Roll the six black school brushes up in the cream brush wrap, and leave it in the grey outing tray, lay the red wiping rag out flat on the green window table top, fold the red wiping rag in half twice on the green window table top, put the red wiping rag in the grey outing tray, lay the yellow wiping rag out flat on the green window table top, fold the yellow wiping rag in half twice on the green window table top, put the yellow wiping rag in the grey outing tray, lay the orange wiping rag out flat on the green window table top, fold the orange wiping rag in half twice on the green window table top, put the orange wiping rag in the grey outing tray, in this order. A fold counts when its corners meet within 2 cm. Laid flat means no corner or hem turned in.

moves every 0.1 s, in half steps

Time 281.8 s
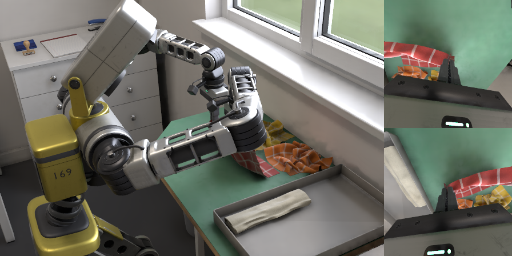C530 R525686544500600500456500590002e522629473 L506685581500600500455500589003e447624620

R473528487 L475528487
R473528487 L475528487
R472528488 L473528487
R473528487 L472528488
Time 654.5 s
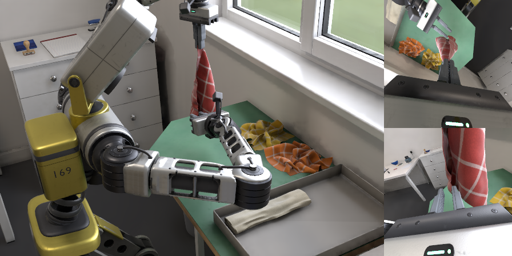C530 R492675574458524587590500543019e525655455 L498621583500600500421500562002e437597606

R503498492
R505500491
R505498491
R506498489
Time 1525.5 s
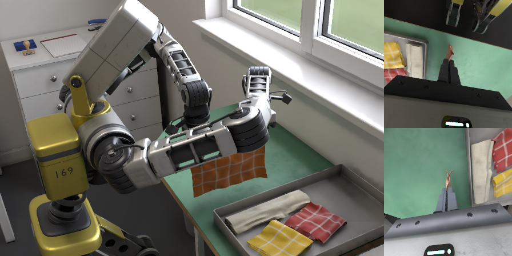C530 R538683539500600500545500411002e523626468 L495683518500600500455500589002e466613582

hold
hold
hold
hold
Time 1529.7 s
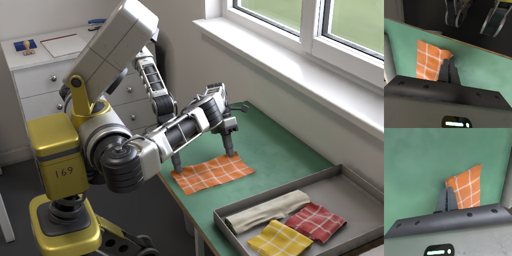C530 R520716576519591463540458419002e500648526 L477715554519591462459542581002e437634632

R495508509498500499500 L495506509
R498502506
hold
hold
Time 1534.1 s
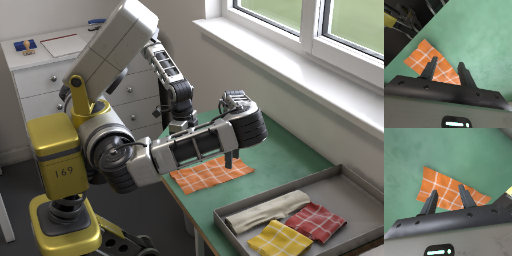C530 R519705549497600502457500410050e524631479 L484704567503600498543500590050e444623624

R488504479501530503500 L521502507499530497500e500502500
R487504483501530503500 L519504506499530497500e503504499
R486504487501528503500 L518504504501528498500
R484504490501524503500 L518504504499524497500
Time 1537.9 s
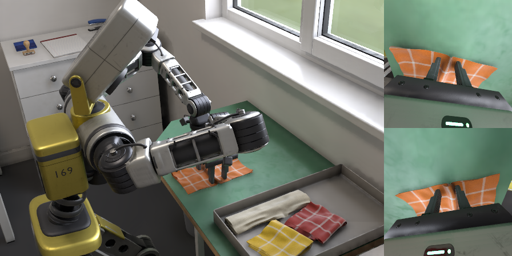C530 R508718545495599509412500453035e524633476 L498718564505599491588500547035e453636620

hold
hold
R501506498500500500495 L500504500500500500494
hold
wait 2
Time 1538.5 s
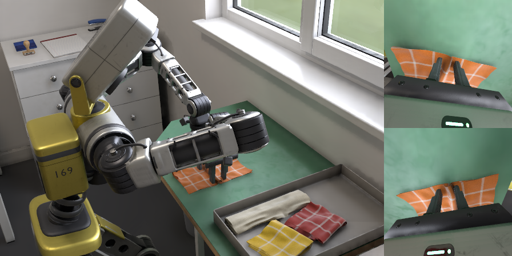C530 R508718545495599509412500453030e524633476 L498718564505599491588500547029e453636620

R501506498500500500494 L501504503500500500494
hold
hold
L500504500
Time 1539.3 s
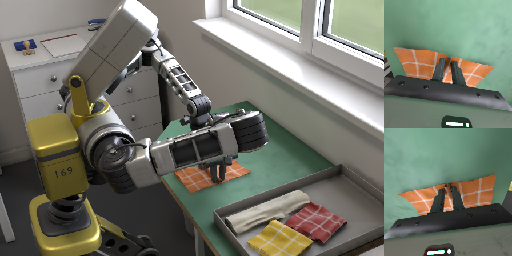C530 R508718545496600509412501453019e524633476 L498718564505599491588500547019e453636620

R501506498499500502494 L499506502499500502494
hold
L499504502500500500500
R501506498500500500500
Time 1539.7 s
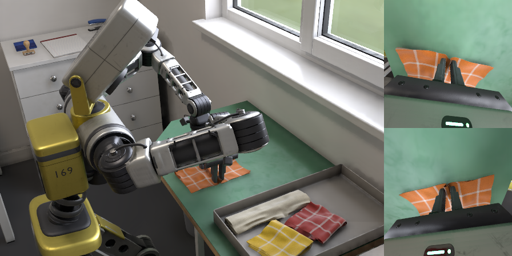C530 R508718545495599509412500453014e524633476 L498718564505599491588500547013e453636621

R501506498500500500493 L500506500500500500493
R501506498500500500493 L500506500500500500493
R500506500500500500495
R500506500500500500495
hold
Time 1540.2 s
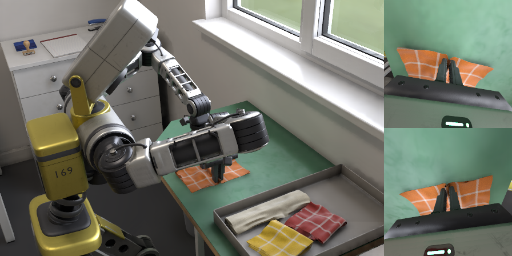C530 R508718545495599509412500453009e524633476 L498718564506599491588500547008e453636621

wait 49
R501502498 L499500502
R501496498 L499494502
R501492498 L500488500
R501488498 L500484500
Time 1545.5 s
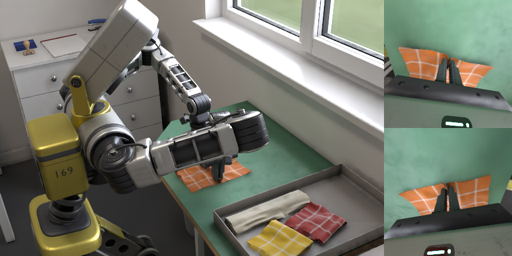C530 R508716545495599509412500453007e524632476 L498716564505599491588500547008e453635621

R502484501 L499482502
R502482501 L499482502
R500482500 L500482500
R501482498 L500482500
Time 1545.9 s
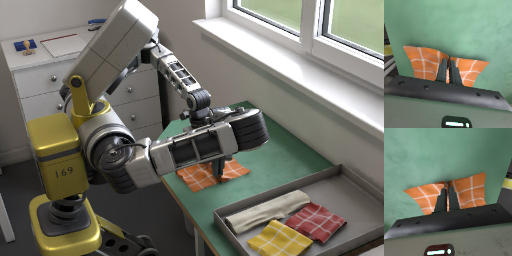C530 R508712545495599509412500453007e524630475 L498712564505599491588500547008e452633621

R501480498 L500480500
R500478500 L500478500
R500476500 L500476500
R501476498 L500476500e494482500
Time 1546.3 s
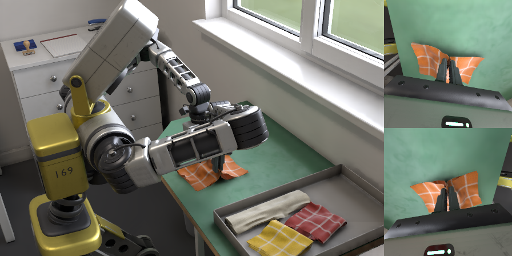C530 R508708545495599509412500453007e523628473 L498707563505599490588500547008e451631621

R501476498 L498474499
R501474498 L498474499
R500472500 L498474499
R501472498 L500472500
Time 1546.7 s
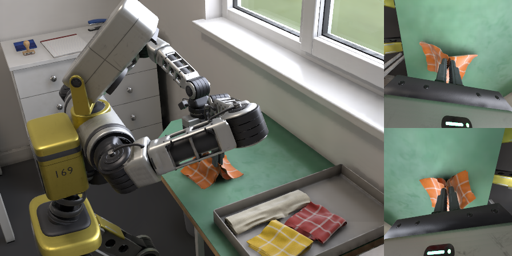C530 R508702545495599509412500453007e523626472 L498702563505599491588500547008e450628621

R501470498 L500470500499498502500
R501468498500498500500 L500468500
R499468497 L500466500
R501466498 L498466499
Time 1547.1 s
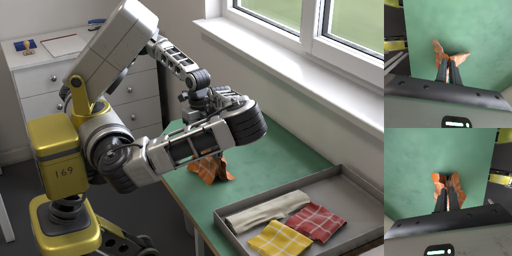C530 R508695544495599510412500452007e522623470 L498695563505599490588500548008e448625621

R501464498 L498466499
R501464498 L498464499e491476495
R499464497 L499462497500498500500e492476493
R501464498500498500500 L499464497
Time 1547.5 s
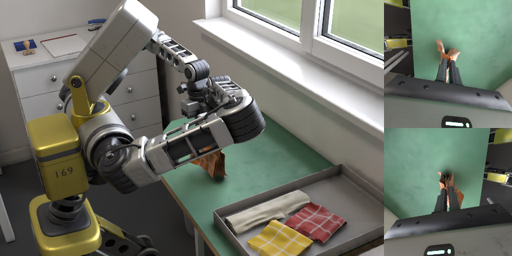C530 R508687544495599509412500452007e520620469 L497687563505599490587500548008e447621621

R501478498 L498478499
L500492500
R500500500
hold
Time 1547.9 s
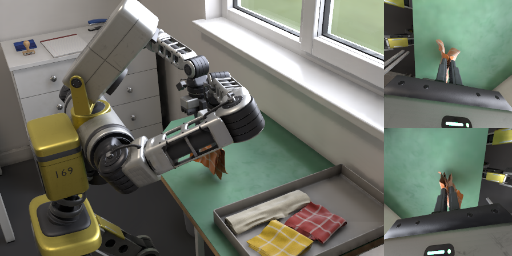C530 R508685544495599510413500451007e520619468 L497685562505599490587500548008e446620620

hold
hold
hold
hold
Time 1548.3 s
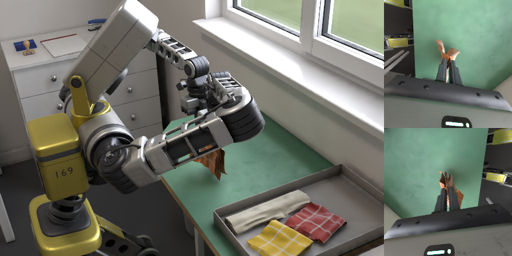C530 R508685544495599509413500451007e520619468 L497685563505599490587500548008e446620620

hold
hold
hold
hold
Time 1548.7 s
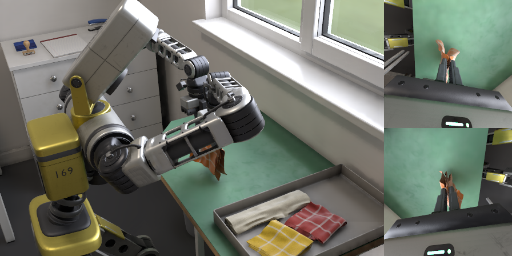C530 R508685544495599509413500451007e520619468 L497685562505599490587500548008e446620620

hold
hold
hold
hold
hold
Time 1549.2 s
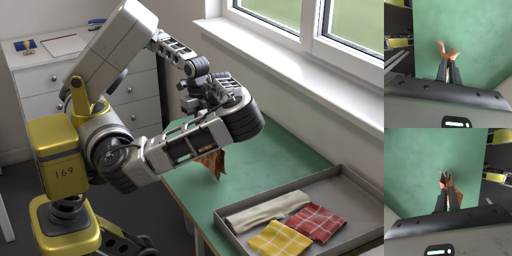C530 R508685544495599509413500451007e520619468 L497685562505599490587500548008e446620620

hold
hold
hold
R497504497 L496504499
R491508495 L491506497
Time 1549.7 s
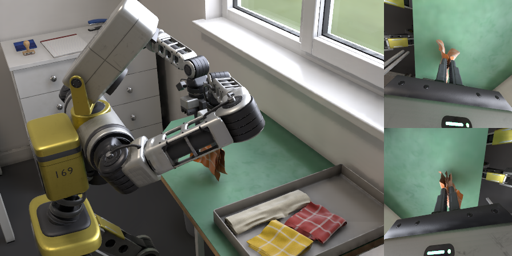C530 R508685544495599509413500451007e520619468 L497685562505599490587500548008e446620620

R489510494 L487510495
R487510494 L487510494
R488512492 L487512494
R486512491 L486512493
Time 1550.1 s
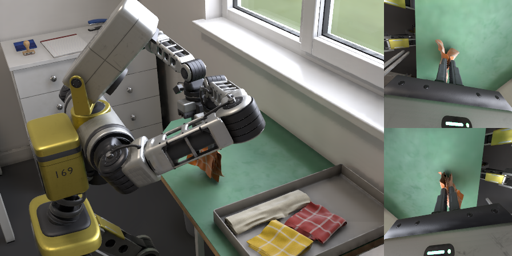C530 R505688543495599510413500451007e520620468 L495687561505599490588500548008e446621621

R486514493 L485514495
R486514493 L485514495
R487514494 L487514494
R491512495498502499500e499494502 L491514495
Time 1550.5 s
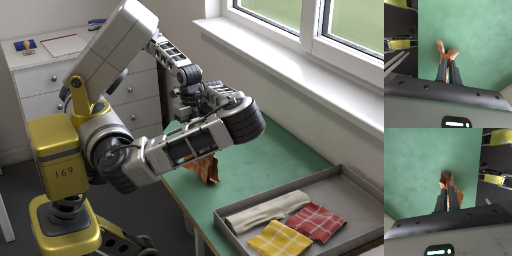C530 R502691541495599510413500451007e520620467 L492690560505599490587500549008e446622621

R495514496e499496504 L492514497502502501500
R496514499 L496512499
R500514500 L500514500
R506512502 L505514504
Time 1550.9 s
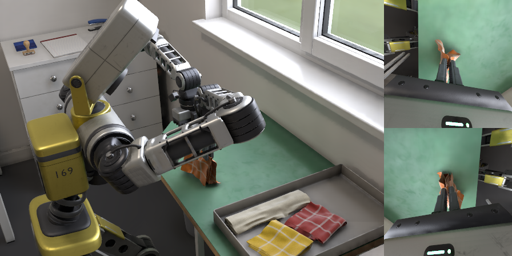C530 R501694541495599509412500452007e520620468 L491693559505599491588500548008e447623621

R511514504 L511514506
R513514505 L513512506
R513514506 L513514506
R514514507 L512514508
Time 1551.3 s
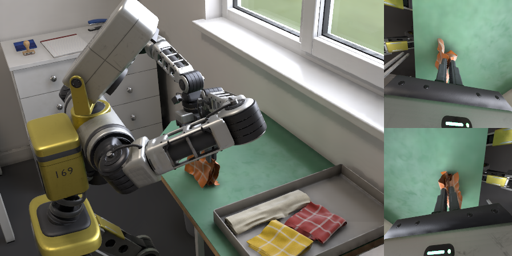C530 R503696542495599509412500452007e521622469 L493696560505599491588500548008e448625621

R514514507 L514514509
R514514507 L514514507
R513514505 L513514506e505502498
R511514504 L511514506
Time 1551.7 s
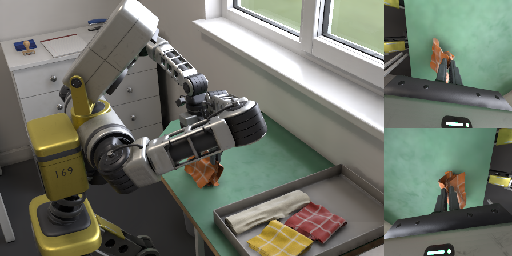C530 R506700543495599509412500452007e522624471 L496699562505599491588500548008e449626621

R508514503500502500500 L509514505
R506516502 L505518504500502500500
R506518502 L505518504
R506520502 L505518504
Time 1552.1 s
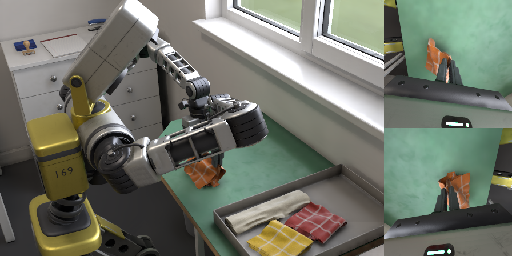C530 R508703544495599509412499453007e523626472 L498703563505599491588500547008e450628621

R504520501 L504518501
R502518501 L502518501
R502510501 L502512501
R502504501
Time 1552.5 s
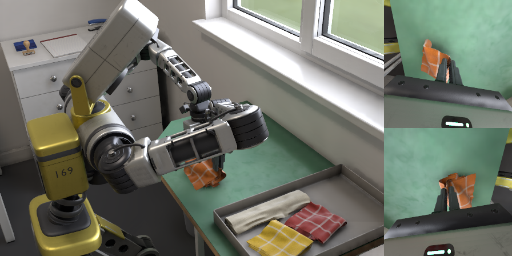C530 R508706544495599509412499453007e523627473 L498706563505599491588500547008e451630621

hold
hold
R495500496 L492500497
R488502492500498500500 L486502493500498500500
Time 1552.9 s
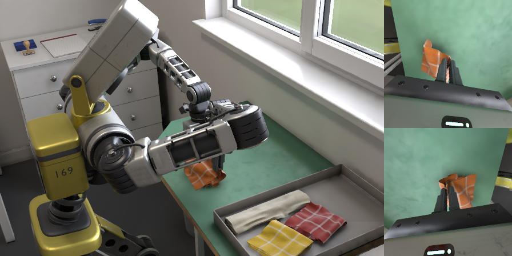C530 R508707544495599509412500453007e523627473 L498706562505599491588500547008e451630621

R486502491501496498500 L482504490500496500500
R486504491500496500500 L482504490500496500500
R487504489500496500500 L484504490500496500500
R487506489500496500500 L482504490500494500500
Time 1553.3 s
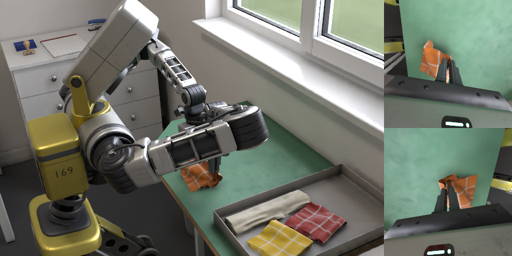C530 R505707542495599509413500450007e523627471 L494707560505599491587500550008e451630621

R485504489500496500500 L481504487500494500500e502490494
R485506489500494500500 L481504487500496500500
R485506489500494500500 L481506487500496500500
R483506488500494500500 L479506487500494500500
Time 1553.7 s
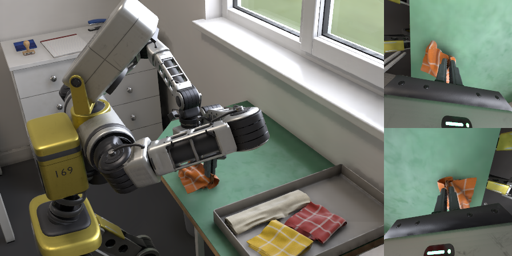C530 R501709540494599509415500447007e523627470 L490708557506599491585500553008e451628620

R484506486500494500500 L477506486500492500500
R484506486500492500500 L478506484500492500500
R484508486500492500500 L478508484500492500500
R484508486498492499500 L478508484499492502500
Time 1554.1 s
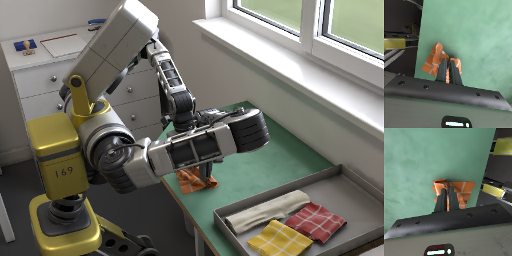C530 R498710537494599509419500442007e523628469 L485710554507599491581500558008e452628619

R484508486498492499500 L478508484499494502500
R484508486500494500500 L480510485500494500500
R484510486500494500500 L480510485500494500500
R486510487500494500500 L482508485502494501500e509490486
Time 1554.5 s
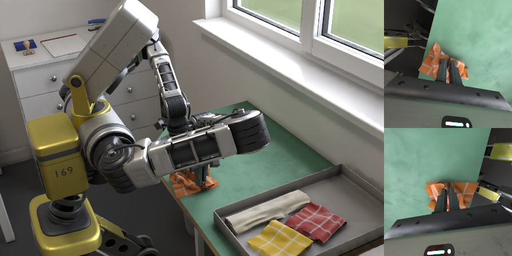C530 R494712534494599508422500438007e524628469 L481712550507599491578500562008e454628617

R487508489 L482508485502496501500
R487508489500496500500 L482508485500496500500
R487510489500494500500e499496502 L483510488500496500500
R487510487 L483510488500496500500
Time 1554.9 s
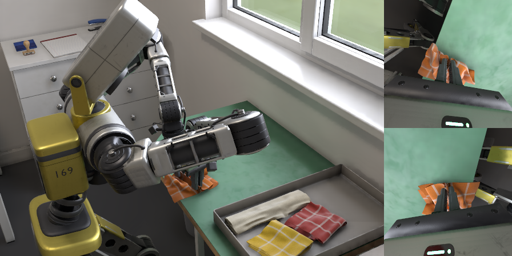C530 R491714532493599508424500435007e524629468 L478714548507599492576500564008e456627615

R487508487500496500500 L486510487500496500500
R489508490500496500500 L485510489499496502500
R494506494 L490506492
hold
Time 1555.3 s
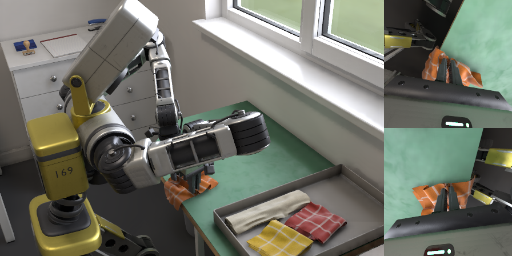C530 R489715530493599508425500434007e524629468 L475715545507599492575500566008e458628613

hold
hold
hold
hold
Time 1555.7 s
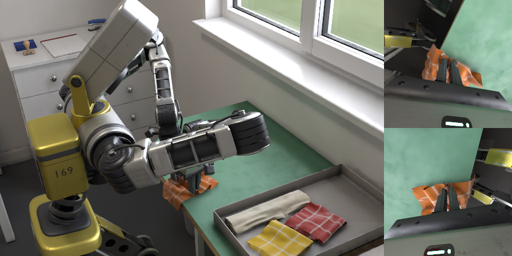C530 R489715530493599508425500434007e524629468 L475715545507599492575500566008e458628613

hold
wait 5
R499498497498496499500 L495498496500496500500
R496494492498494499500 L492494491500494500500
R494492492500492500500 L489492488500492500500
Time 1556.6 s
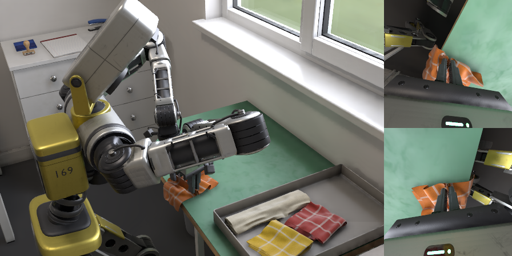C530 R489715529493599507427500432007e524628468 L475715545507599492573500568008e458628612

R494494492500492500500 L489494488500492500500
R494496492500494500500 L489496488500494500500
R492496491500494500500 L489496490500494500500
R492496491500492500500 L489496490500492500500
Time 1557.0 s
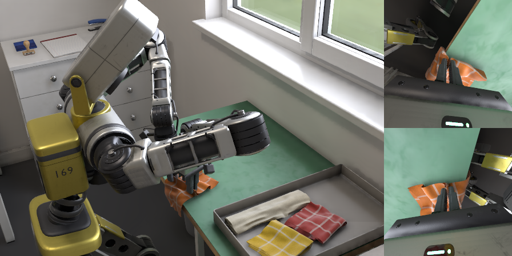C530 R488714527492599507430500428007e523628466 L472713542508599492570500572008e459627610

R494498492500492500500 L489498488500492500500
R494500492500494500500 L489500488500494500500
R494502492500494500500 L489500488500494500500
R492502491500494500500 L489502488500494500500
